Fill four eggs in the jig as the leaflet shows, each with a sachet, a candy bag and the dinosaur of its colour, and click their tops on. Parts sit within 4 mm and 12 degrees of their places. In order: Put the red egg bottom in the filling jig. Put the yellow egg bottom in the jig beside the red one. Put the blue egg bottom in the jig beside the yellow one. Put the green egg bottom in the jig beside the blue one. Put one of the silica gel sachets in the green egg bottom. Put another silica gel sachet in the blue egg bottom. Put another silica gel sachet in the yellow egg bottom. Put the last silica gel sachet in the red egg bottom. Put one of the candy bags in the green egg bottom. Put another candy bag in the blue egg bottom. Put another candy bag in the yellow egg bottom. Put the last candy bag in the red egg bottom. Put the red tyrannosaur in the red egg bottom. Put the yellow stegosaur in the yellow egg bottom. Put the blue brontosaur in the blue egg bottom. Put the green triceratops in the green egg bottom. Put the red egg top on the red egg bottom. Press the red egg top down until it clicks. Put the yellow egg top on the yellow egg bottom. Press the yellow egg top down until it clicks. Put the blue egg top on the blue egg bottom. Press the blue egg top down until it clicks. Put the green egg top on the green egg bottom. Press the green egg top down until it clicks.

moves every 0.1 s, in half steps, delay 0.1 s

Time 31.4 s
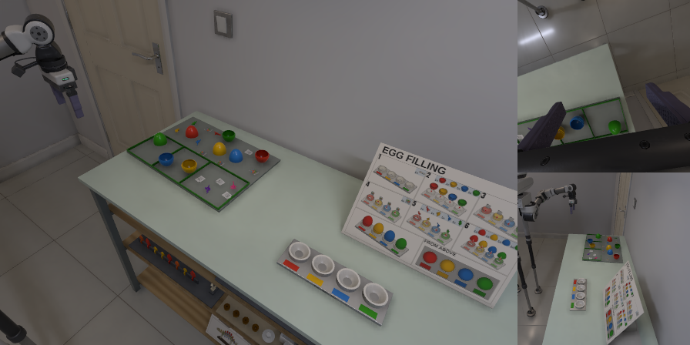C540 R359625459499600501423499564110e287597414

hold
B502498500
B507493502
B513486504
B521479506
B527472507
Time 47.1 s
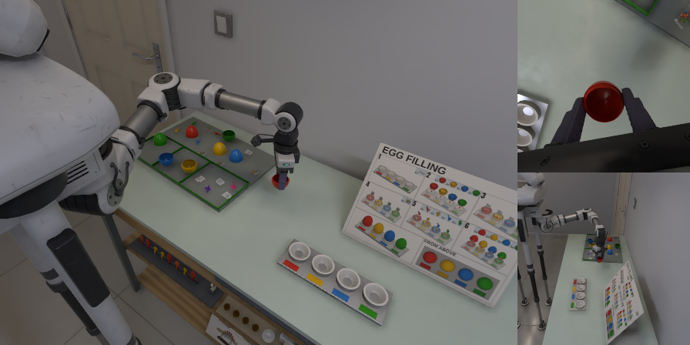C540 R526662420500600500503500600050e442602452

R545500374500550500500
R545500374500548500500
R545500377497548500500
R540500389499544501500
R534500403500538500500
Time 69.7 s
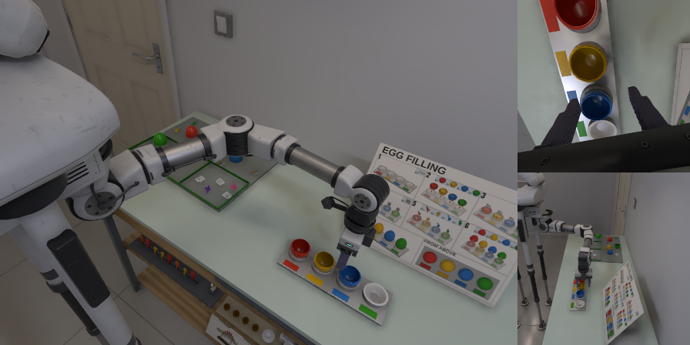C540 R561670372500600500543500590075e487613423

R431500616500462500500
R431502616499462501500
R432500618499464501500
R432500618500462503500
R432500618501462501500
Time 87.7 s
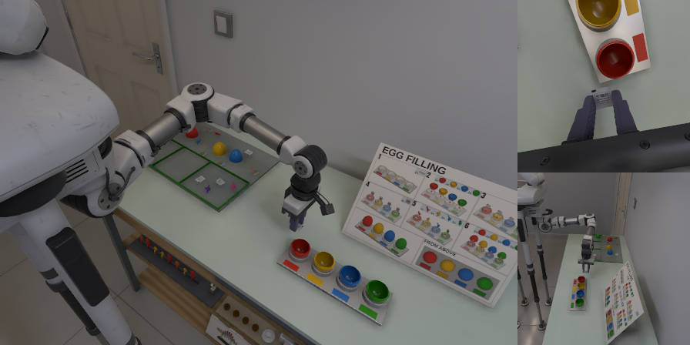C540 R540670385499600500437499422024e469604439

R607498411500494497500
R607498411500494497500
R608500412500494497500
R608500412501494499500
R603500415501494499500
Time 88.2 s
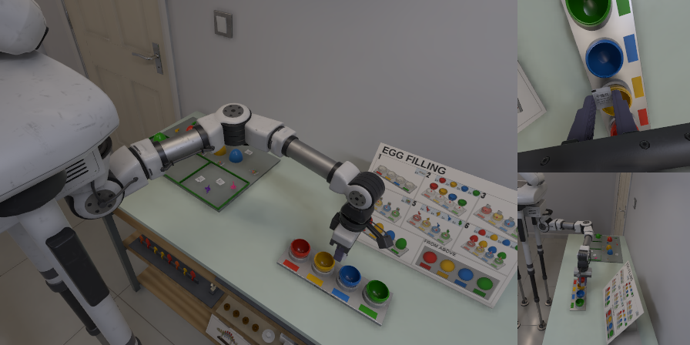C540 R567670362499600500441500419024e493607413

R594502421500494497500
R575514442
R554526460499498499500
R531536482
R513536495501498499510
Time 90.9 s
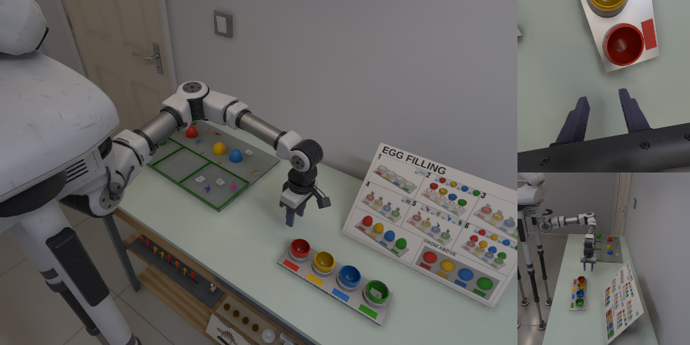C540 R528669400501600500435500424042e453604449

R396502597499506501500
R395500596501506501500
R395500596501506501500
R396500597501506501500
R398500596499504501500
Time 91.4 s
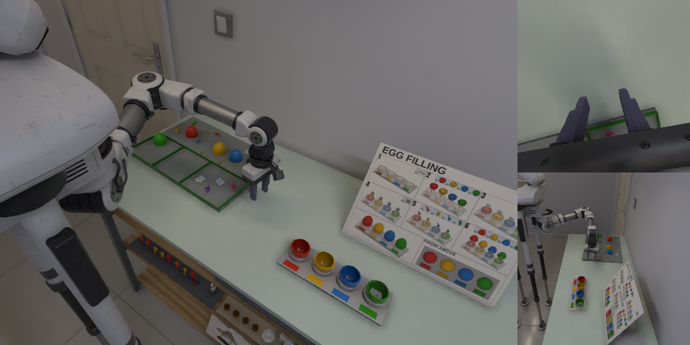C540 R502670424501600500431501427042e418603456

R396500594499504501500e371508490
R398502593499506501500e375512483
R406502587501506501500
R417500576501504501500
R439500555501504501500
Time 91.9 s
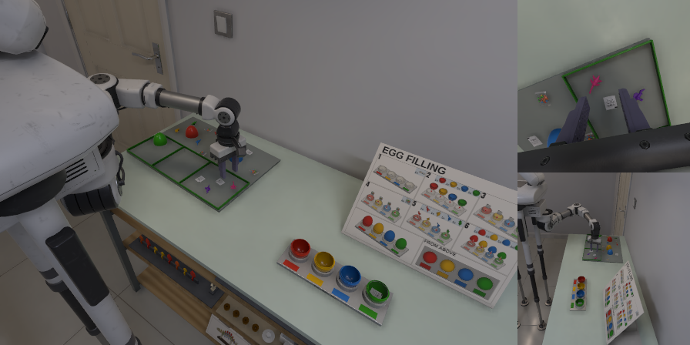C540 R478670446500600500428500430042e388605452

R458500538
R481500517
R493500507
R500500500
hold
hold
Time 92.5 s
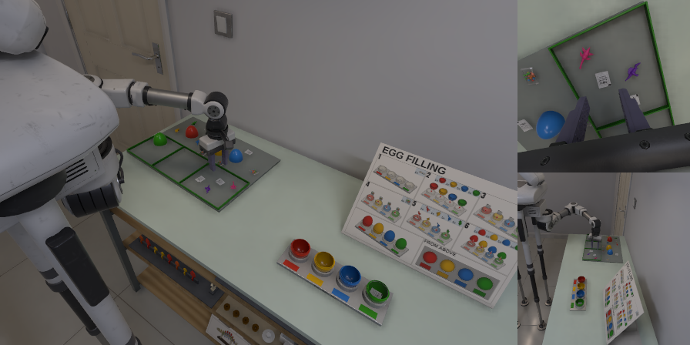C540 R473670451500600500427500431042e383605450

R501514499500498500494
R503528497
R503548497500498500500
R503560500500498500500
R500560500
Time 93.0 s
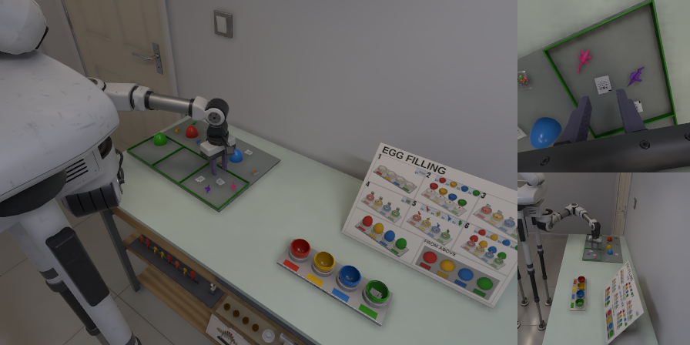C540 R473678450500600500428500430036e384609451

R500550500
R500536500
R500528500
R500516500
hold
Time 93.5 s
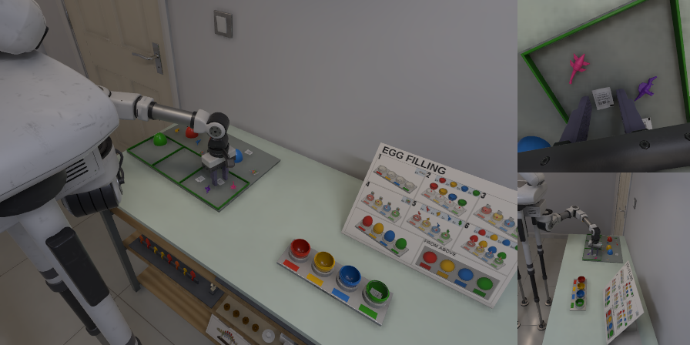C540 R473687450500600500428500430036e385613451

hold
R499500501500500500485
hold
R500500500
hold
hold
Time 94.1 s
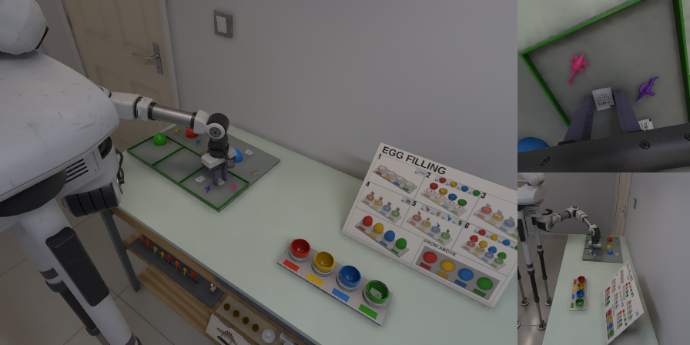C540 R473687450500600500429500430024e385613451

hold
hold
R500500500500500500497
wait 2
R500482500
R501458499
R507428493
R519414480500498500500e517464502
R551430452500496500500
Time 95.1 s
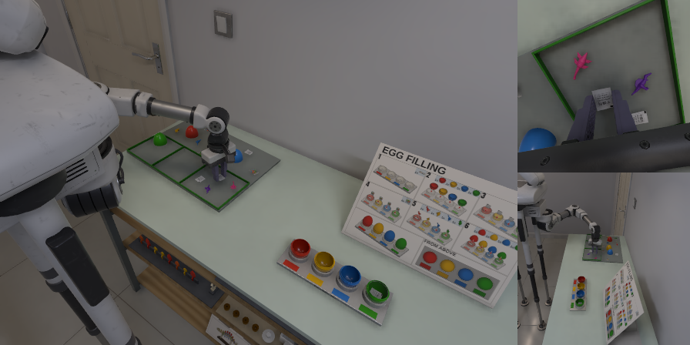C540 R474677450500600500429500430024e385607451

R582460423500496500500
R598486406500496500500
R601496403500494500500
R601500403499494499500
R601500403499494499500
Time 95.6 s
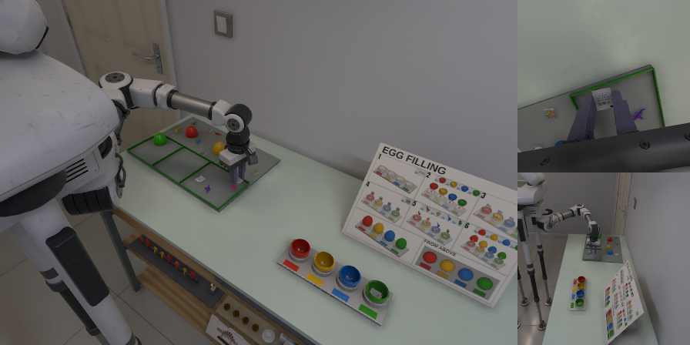C540 R495669430500600501432500427024e413604456

R601500403500494500500
R601500403500494500500
R602500401499494499500
R601500403499494499500
R599500401500494500500
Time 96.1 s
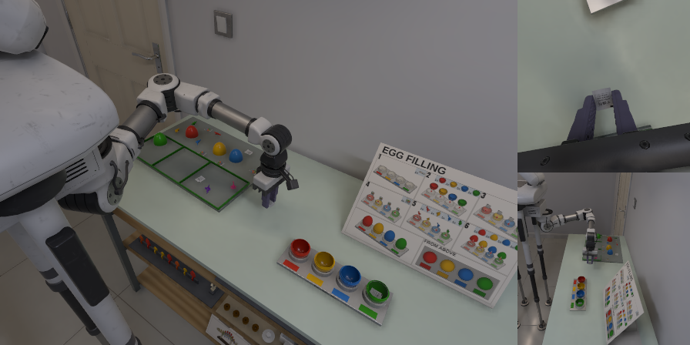C540 R520670405500600500436500423024e447603451

R598500403501494499500
R599500401500494497500
R599498404500494497500e611516427
R600498404499494499500e606516418
R600500404499494499500
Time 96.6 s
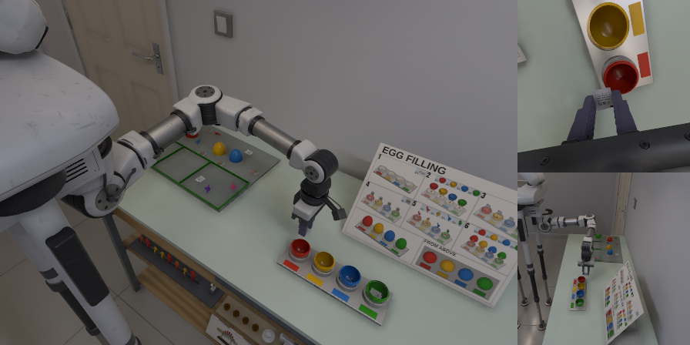C540 R545670381500600500440500420024e477605433

R595500409501494499500
R587502414501494499500
R569512433
R550526454499498499500
R528536480
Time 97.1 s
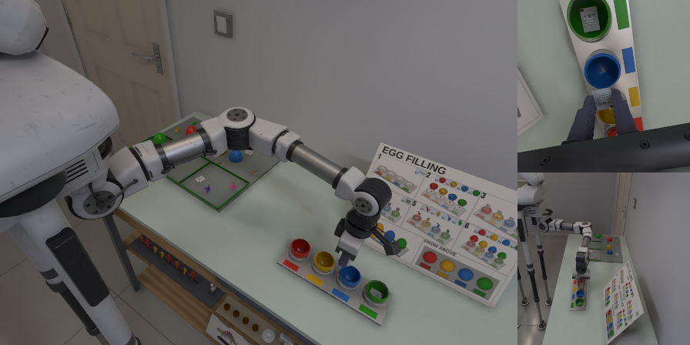C540 R566671360499600500444500417024e495608412

R513536493500498497509
R503524500
R500510500500500500500
hold
hold
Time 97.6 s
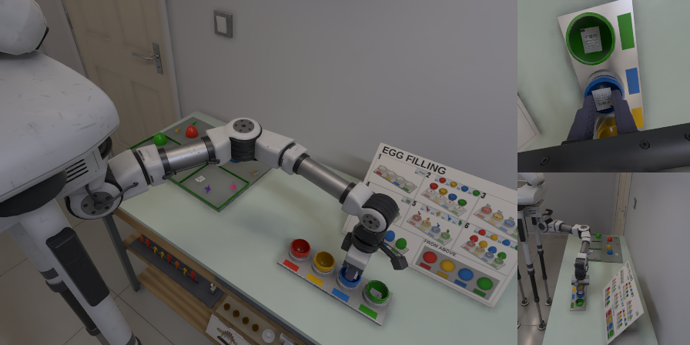C540 R569677358500600500445500417033e496611410

hold
hold
hold
R500482500
R493464504500500500515
R471460525500502500500
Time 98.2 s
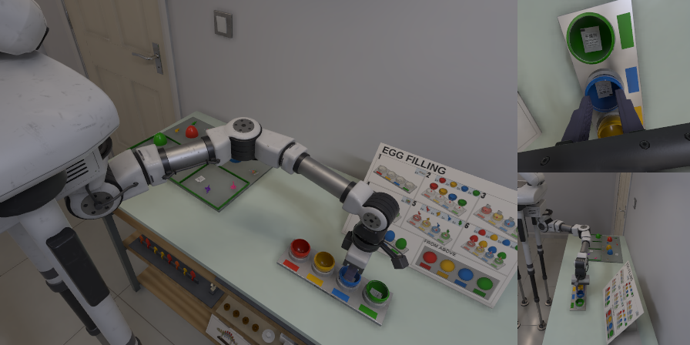C540 R568674358500600500444500417033e495609411

R443470548
R420484570500502500500
R406492582500504500500
R396500589
R395500590499504501500
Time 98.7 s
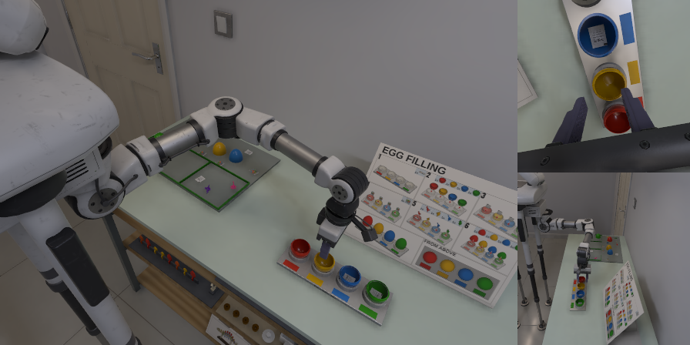C540 R549669375501600500442501418048e479604431

R396502589499504501500
R396500589501506501500
R393502589
R393500589500504503500e376502558
R395502590499504501500
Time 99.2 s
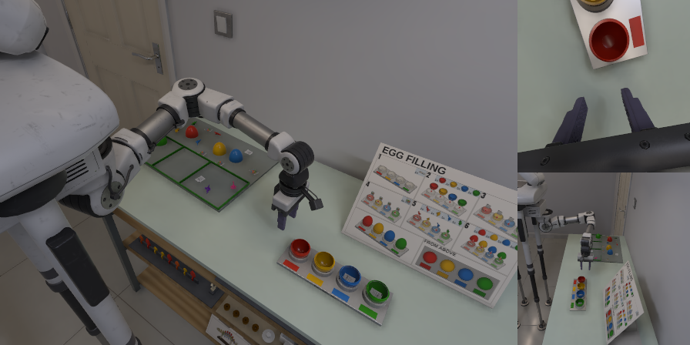C540 R522669397501600500439501421048e450603450

R395502590499504501500
R395500590500504500500
R393500589501504501500
R393500589500504503500
R395502587500504503500
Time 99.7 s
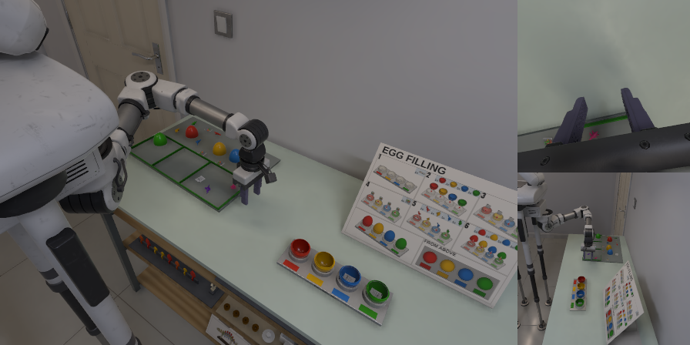C540 R496669419501600500436500423048e414603456

R396500589499504501500
R395500587500504500500
R393500589500504500500
R396500586501504501500e383512458
R406500579e403512457
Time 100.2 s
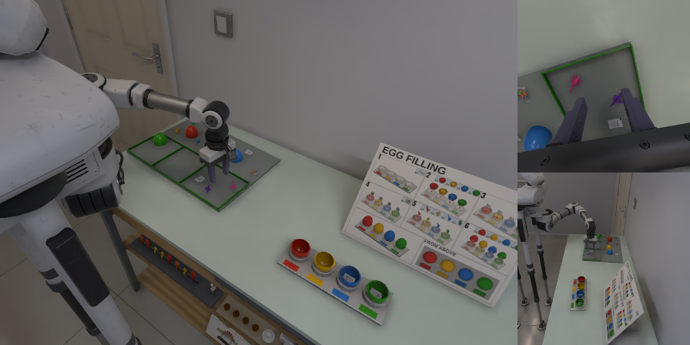C540 R469670441501600500434500425048e380605448

R418500568501502501500e423506459
R438500551500502500500
R458500535500502500500
R481500517
hold
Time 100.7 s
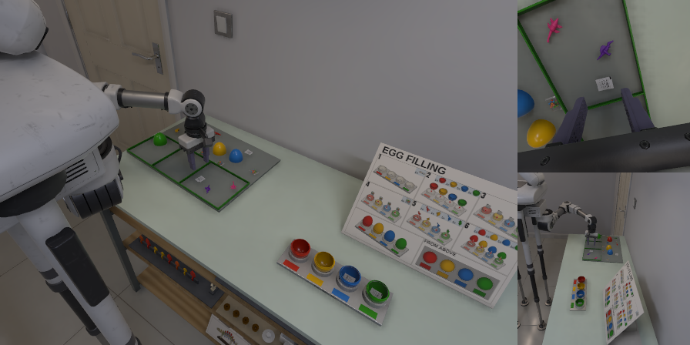C540 R456670453501600500432500426048e366606441

R500500500
hold
hold
R500514500500500500494
R500530500
R499548499
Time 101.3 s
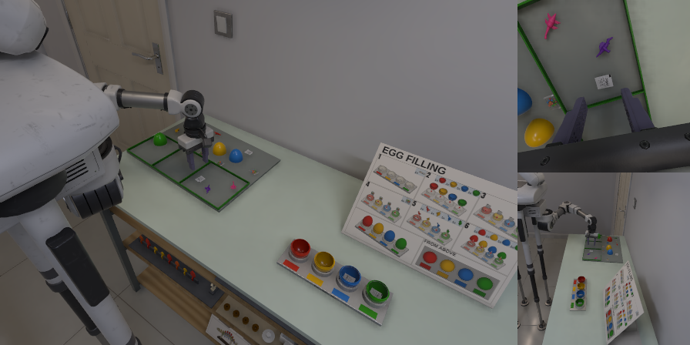C540 R456672453501600500432500426048e366607441

R497560500
R499558501
R499550501501500501500
R500538500
R500528500
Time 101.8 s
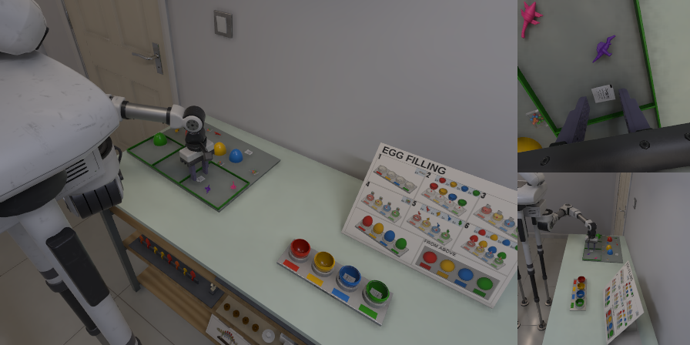C540 R455685453500600500432500426042e367613442

R500514500
hold
R500500500
R500500500500500500485
hold
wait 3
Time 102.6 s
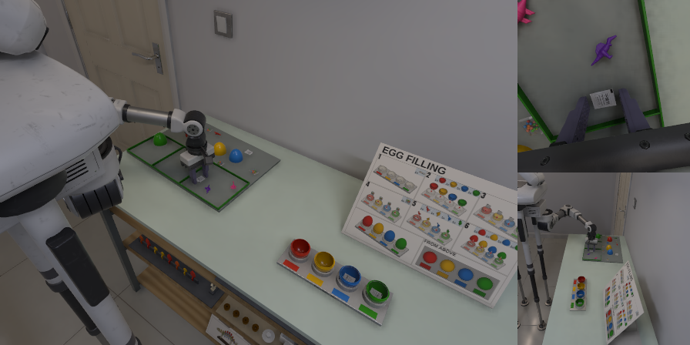C540 R455687453500600500432500426033e367614442

hold
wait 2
R500482500
R501460499
R508430494
R519416483
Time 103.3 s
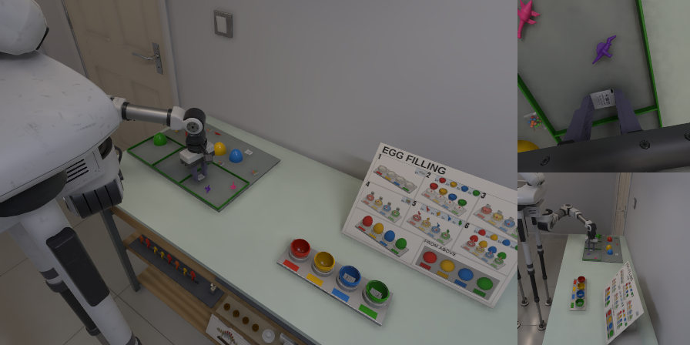C540 R456682453500600500432500426030e367610442

R551430458499498499500
R580458430
R601484414499496501500e600492551
R604496411500496500500
R605500410500494500500
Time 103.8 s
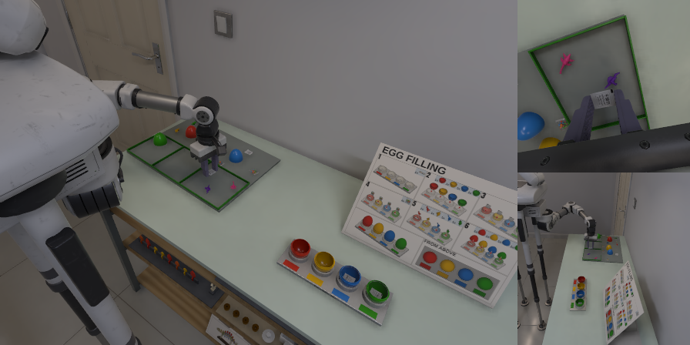C540 R472670438500600500434500425030e386604451

R605500410
R605500410499496499500
R604500411499496499500
R604500411500494497500
R605500410501496499500
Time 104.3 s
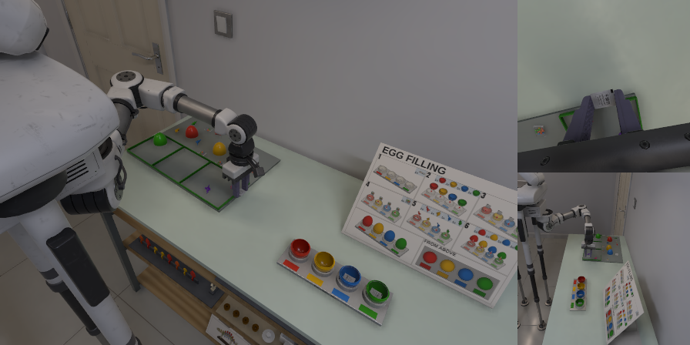C540 R498670416499600500437500422030e422603456

R604500408500496500500
R602500410500496500500e638508468
R601500411499496499500
R602500410500496497500
R604500411500496497500
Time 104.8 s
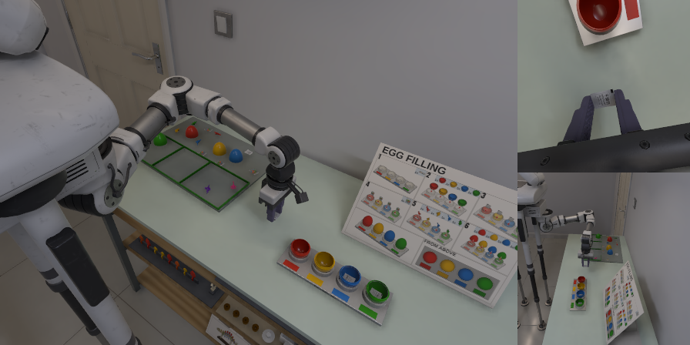C540 R524670393499600500440499420030e456604447

R602498410501496499500
R597500416500496500500
R590502423499496499500
R571514440499496499500
R550524459
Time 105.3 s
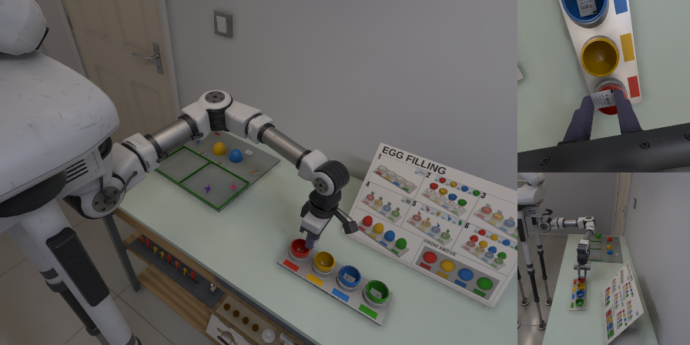C540 R548670372499600500443499418030e481605429

R526534481
R511536494500500497510
R501524499500500497509
hold
R500500500500500500500
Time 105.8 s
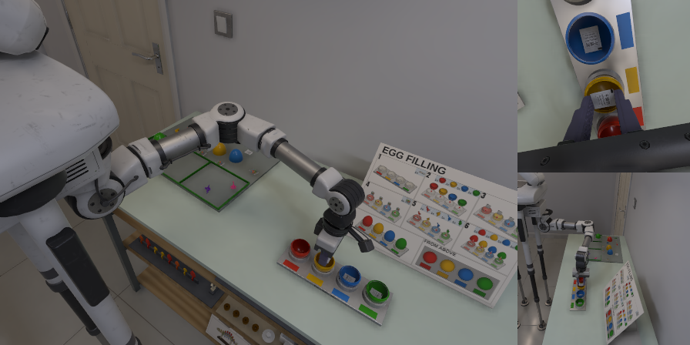C540 R553677368500600500444500417030e484609426

hold
hold
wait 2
R499482501
R496464507500500500503
R484460540
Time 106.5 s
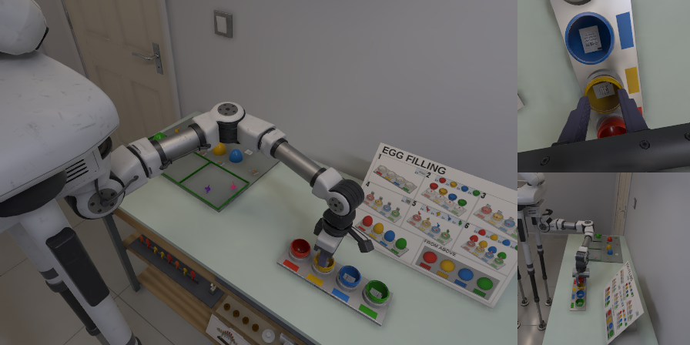C540 R553675368500600500444500417039e484607426

R469470576
R455484609
R446494623500502500500
R444500632
R444500632
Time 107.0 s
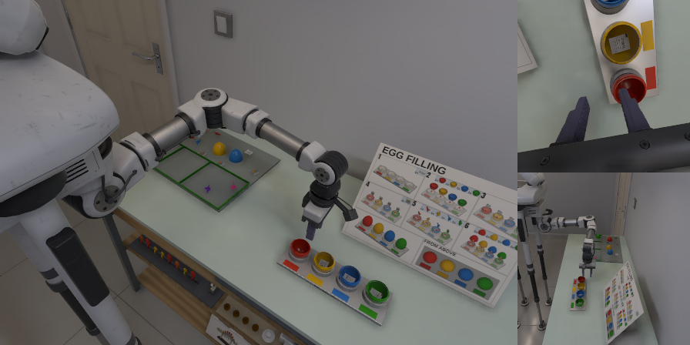C540 R543670391501600500443500418042e465604442

R445500630500502503500
R445500630e408510545
R444500632500502500500e409508538
R442500630500502500500e409506532
R442500630
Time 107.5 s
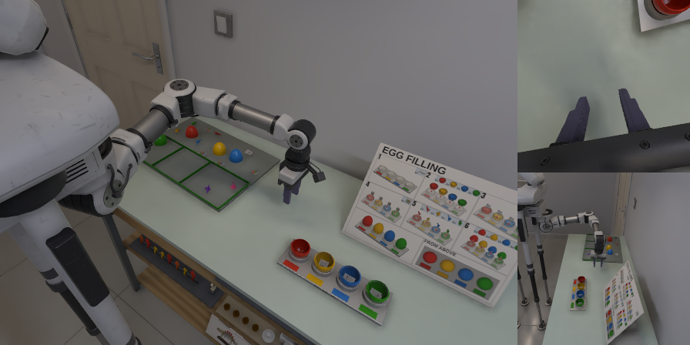C540 R529670424500600500442500419042e442605453

R442502630501502501500
R442502630
R442500630500502500500
R444500629500502500500
R445500630
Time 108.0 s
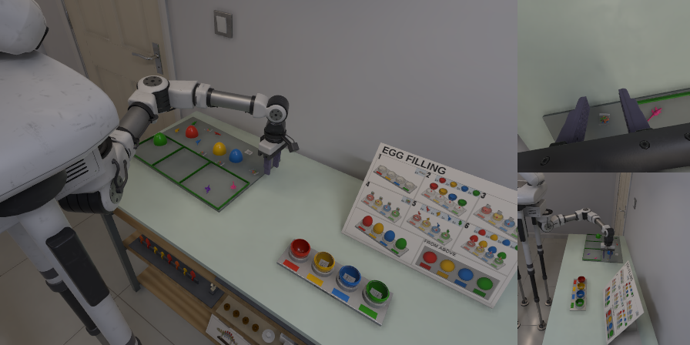C540 R515670457500600500441500420042e424606456

R445500630
R444500629500502500500
R446500617
R454498603501502499500
R466498576
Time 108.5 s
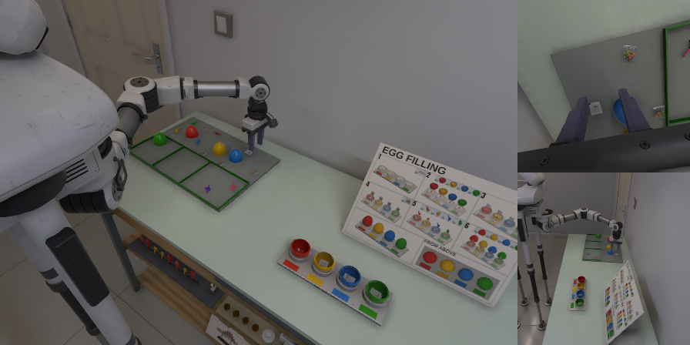C540 R502670488500600499439499420042e417608457

R479500551
R489500526
R497500509501500501500
R500500500
hold
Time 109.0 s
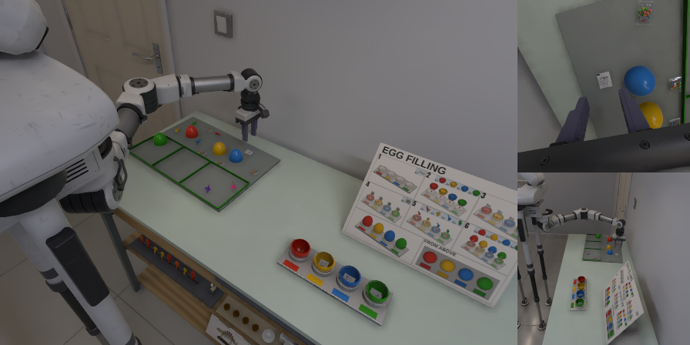C540 R498670497500600500439500421042e418608457

hold
R500514497500502500494
R501528496
R501548496500502500500
R500560497500502500500
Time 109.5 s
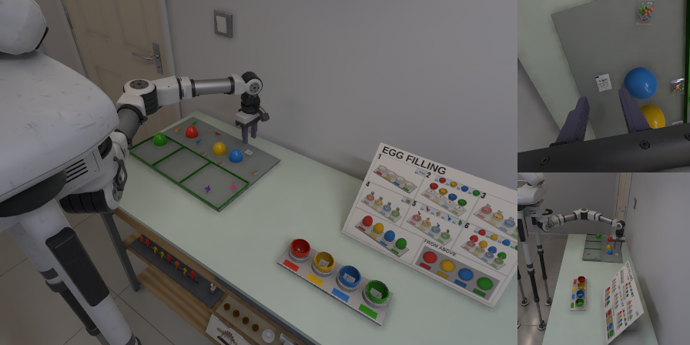C540 R498675497500600500438500421036e417611457

R499560499
R500550500
R500536500
R500528500
R500516500
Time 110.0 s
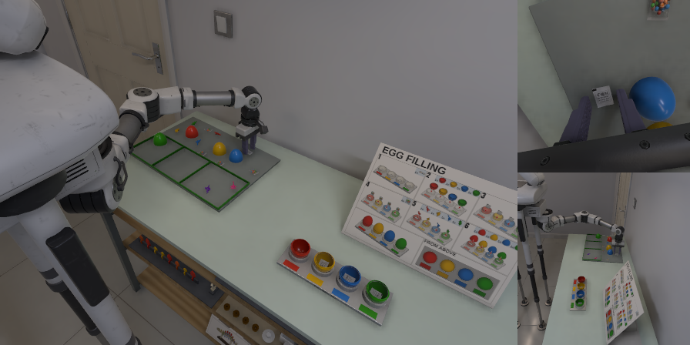C540 R498686496500600500438500422036e418616457

hold
hold
R500498500500500500485
hold
hold
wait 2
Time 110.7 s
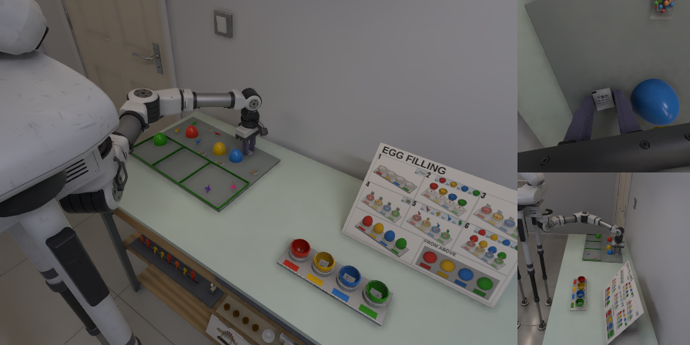C540 R498687496500600500438500422024e418617457

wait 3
R500482500
R501458499
R504426487
R511412469
R524430429
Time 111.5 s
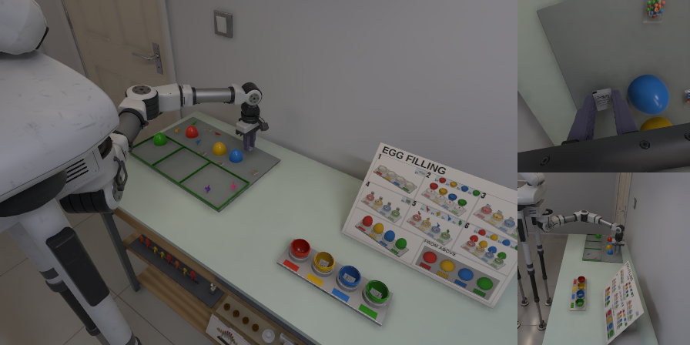C540 R498677495500600500438500422024e417610457

R540464392500498500500
R548490369
R549498364499496501500
R548500363e528502499
R548500363e537504499
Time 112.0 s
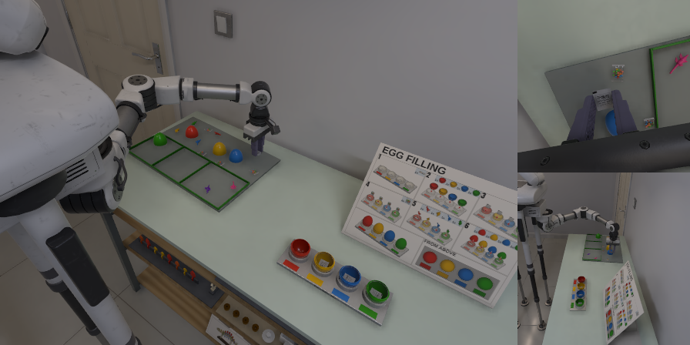C540 R508670466500600501439500420024e420606456

R548500363499498499500e548496496
R548500363e559492493
R546502362500496500500
R548500363
R546500364
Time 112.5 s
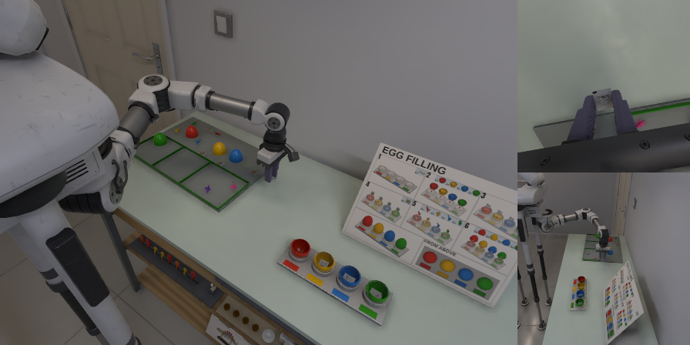C540 R520670432500600501441501419024e435604454

R546500364499498499500
R546500364499496499500
R546500364
R546500367
R542502374500498500500
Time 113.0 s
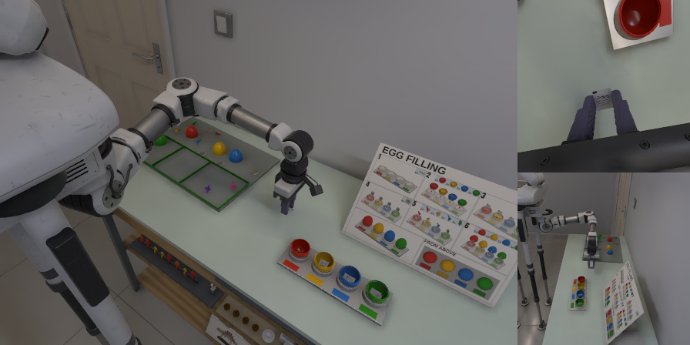C540 R531670398500600500443500418024e459603446

R534512400
R524524429
R513534463
R507536484499500499510
R503526497499498499509
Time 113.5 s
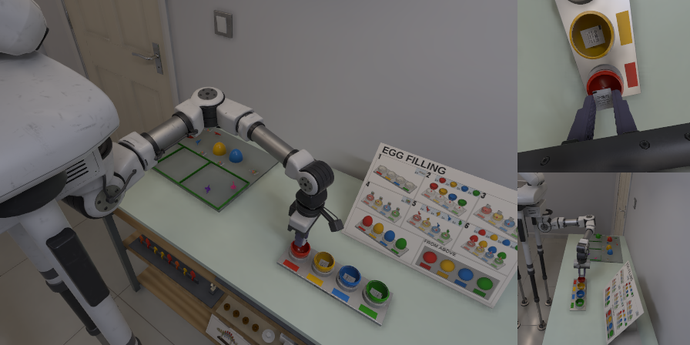C540 R537675379500600501444500417024e471606438

hold
R499502501500500500500
hold
hold
hold
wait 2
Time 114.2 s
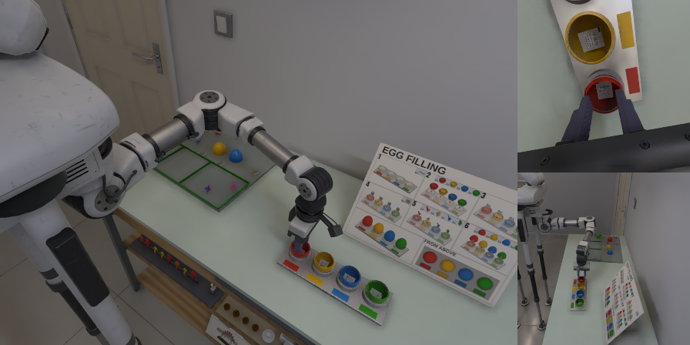C540 R537677378500600500444500417033e471607438

R500480500
R497464506500500500507
R485460536500504500500
R472470573500508500500
R460484606500510500500
R453494621500512500500e406506552
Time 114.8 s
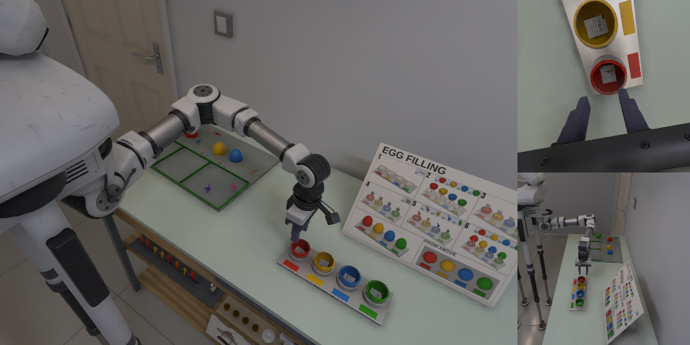C540 R534670388500600500441500419040e461603444

R449500629499512501500
R448502630499512501500
R448500630501512501500
R449500629501514501500
R451500630500514500500
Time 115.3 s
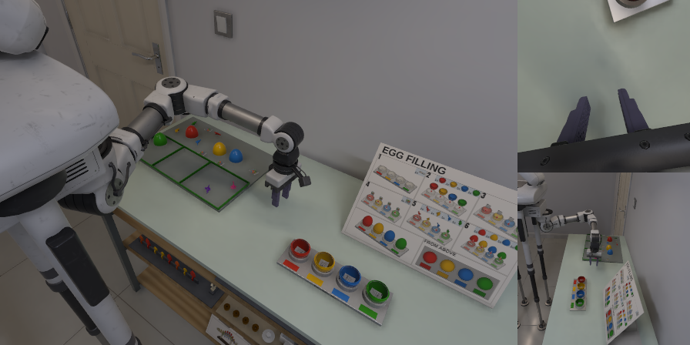C540 R521670420500600500433500426040e436605454

R451500630500512500500
R448500630500512500500
R449500626501512501500
R453500616501512501500
R460500600500510500500
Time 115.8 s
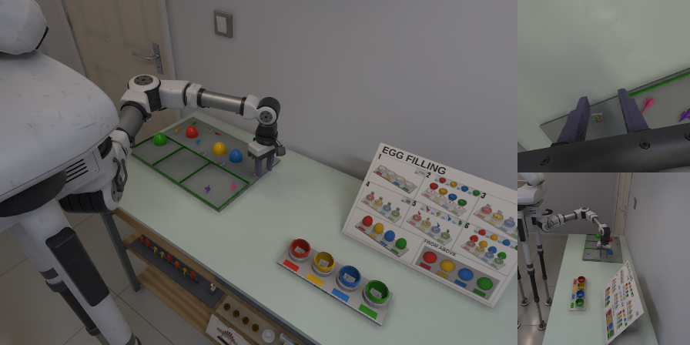C540 R509670452500600500425500434040e418606456

R469500576500508500500
R480500550501506499500
R491500524
hold
R501500501
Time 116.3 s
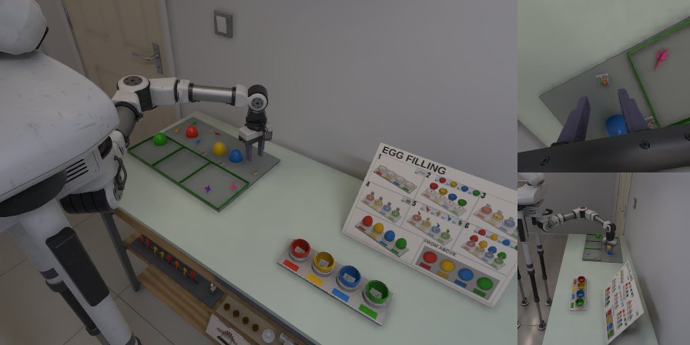C540 R503670466501600500421500438040e414607456

hold
hold
R499512499500500500494
R499528499
R500548500
R500560500501500501500
